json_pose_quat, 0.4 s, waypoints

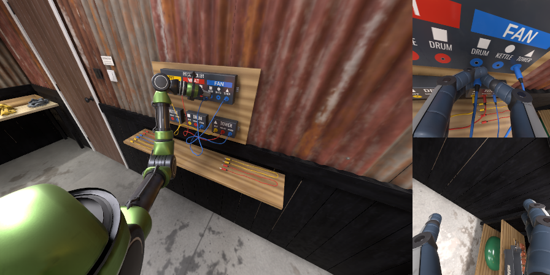R 383 -244 738, 85 -24 -47, 23 -63 74, 126, tips 0 -75 146, 12 74 147, -12 74 147. L 737 359 1286, 86 -24 -46, -15 -96 22, 0, tips 0 7 143, 12 1 143, -12 -14 147. Base. Head 27 34. Camera 111 42 1515, 73 38 -57, 46 -89 0
{"right": {"position": [0.383, -0.244, 0.738], "rotation": [0.307, 0.803, 0.300, 0.414], "gripper": 0.126, "thumb": [0.000, -0.075, 0.146], "index": [0.012, 0.074, 0.147], "middle": [-0.012, 0.074, 0.147]}, "left": {"position": [0.737, 0.359, 1.286], "rotation": [0.133, 0.853, -0.012, 0.504], "gripper": 0.000, "thumb": [0.000, 0.007, 0.143], "index": [0.012, 0.001, 0.143], "middle": [-0.012, -0.014, 0.147]}, "base": [0.000, 0.000, 0.000], "head": [0.478, 0.600]}

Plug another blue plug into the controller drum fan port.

{"left": {"position": [0.739, 0.359, 1.287], "rotation": [0.114, 0.857, 0.020, 0.503], "thumb": [0.000, -0.003, 0.139], "index": [0.012, 0.004, 0.142], "middle": [-0.012, 0.001, 0.141]}}
